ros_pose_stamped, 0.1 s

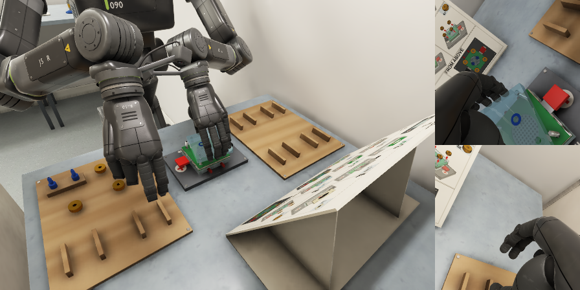R 601 -175 136, 0 0 -100, 98 -22 0, 41, tips 16 19 124, 24 75 126, 6 75 125, -10 41 66, -21 39 60. L 490 -2 62, 0 12 -99, -97 22 3, 87, tips 16 4 125, 21 -97 125, 4 -98 125, -13 -98 122, -27 -95 107. Base. Camera 889 -249 446, -63 45 -64, 56 83 3
right_pose: {position: {x: 0.6008, y: -0.1752, z: 0.1362}, orientation: {x: -0.780, y: -0.626, z: -0.002, w: 0.001}}
right_gripper: {position: 0.0412}
right_thumb: {thumb_x: 0.0155, thumb_y: 0.0190, thumb_z: 0.1244}
right_index: {index_x: 0.0237, index_y: 0.0752, index_z: 0.1255}
right_middle: {middle_x: 0.0063, middle_y: 0.0751, middle_z: 0.1255}
right_ring: {ring_x: -0.0100, ring_y: 0.0407, ring_z: 0.0657}
right_little: {little_x: -0.0210, little_y: 0.0388, little_z: 0.0597}
left_pose: {position: {x: 0.4898, y: -0.0024, z: 0.0623}, orientation: {x: -0.622, y: 0.781, z: 0.047, w: 0.039}}
left_gripper: {position: 0.0871}
left_thumb: {thumb_x: 0.0156, thumb_y: 0.0042, thumb_z: 0.1247}
left_index: {index_x: 0.0210, index_y: -0.0974, index_z: 0.1251}
left_middle: {middle_x: 0.0041, middle_y: -0.0984, middle_z: 0.1251}
left_ring: {ring_x: -0.0129, ring_y: -0.0983, ring_z: 0.1216}
left_little: {little_x: -0.0274, little_y: -0.0947, little_z: 0.1071}
base: {forward: 0.0000, left: 0.0000, turn_left: 0.000}

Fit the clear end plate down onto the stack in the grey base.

right_pose: {position: {x: 0.6009, y: -0.1752, z: 0.1361}, orientation: {x: -0.780, y: -0.626, z: -0.002, w: 0.000}}
right_gripper: {position: 0.0414}
right_thumb: {thumb_x: 0.0154, thumb_y: 0.0192, thumb_z: 0.1244}
right_index: {index_x: 0.0237, index_y: 0.0755, index_z: 0.1255}
right_middle: {middle_x: 0.0063, middle_y: 0.0752, middle_z: 0.1255}
right_little: {little_x: -0.0214, little_y: 0.0389, little_z: 0.0590}
left_pose: {position: {x: 0.4898, y: -0.0012, z: 0.0661}, orientation: {x: -0.619, y: 0.785, z: 0.020, w: 0.017}}
left_gripper: {position: 0.0721}
left_thumb: {thumb_x: 0.0146, thumb_y: -0.0188, thumb_z: 0.1267}
left_index: {index_x: 0.0208, index_y: -0.0845, index_z: 0.1264}
left_middle: {middle_x: 0.0041, middle_y: -0.0926, middle_z: 0.1252}
left_ring: {ring_x: -0.0127, ring_y: -0.0949, ring_z: 0.1221}
left_little: {little_x: -0.0275, little_y: -0.0947, little_z: 0.1073}
